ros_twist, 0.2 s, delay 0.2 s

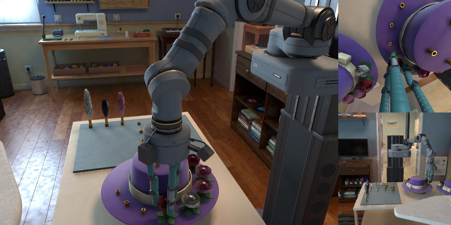R 543 318 869, 0 0 -100, 10 -99 0, 37. Camera 652 831 1336, -20 -89 -41, -98 22 0

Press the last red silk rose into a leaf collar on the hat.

twist: {linear: {x: -0.003, y: -0.002, z: -0.035}, angular: {x: 0.00, y: 0.00, z: 0.00}}
gripper: {position: 0.029}
